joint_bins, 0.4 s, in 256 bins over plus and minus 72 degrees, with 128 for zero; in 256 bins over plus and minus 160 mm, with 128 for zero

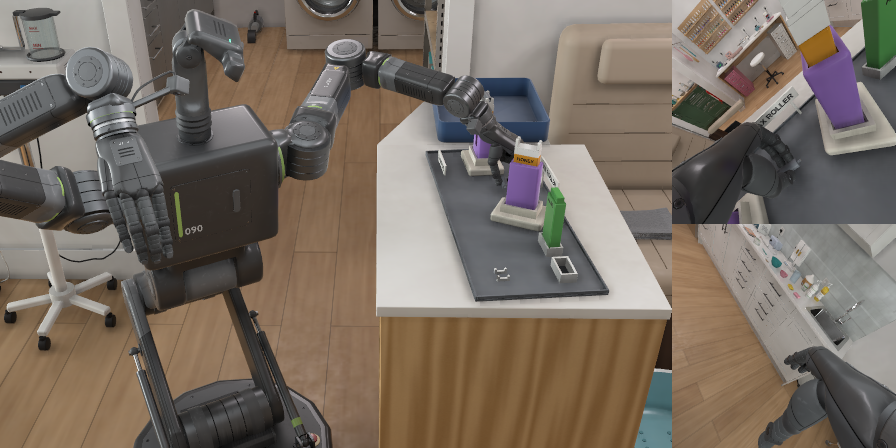R joints 148 44 -89 103 -79 98 -121, 429 -174 307, 0 0 -100, 100 0 0, 96, tips 15 -12 123, 21 106 124, 4 106 125, -13 107 122, -28 104 102. L joints 83 142 -79 115 79 -55 39, 146 676 34, 0 0 -100, -52 -85 0, 8, tips 15 -36 124, 23 -59 125, 6 -59 125, -10 -40 58, -21 -40 53. Torso joints 187. Base. Camera 1357 -330 862, -77 37 -52, 44 90 -3

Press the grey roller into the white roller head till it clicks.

128 128 128 128 128 128 128 255 128 128 128 128 128 128 128 128 128 128 128 128 128 128 128 127 124 153 123 135 102 131 0 127 128 128 128 128 128 128 128 128 128 126 127 128 127 127 128 128 128 128
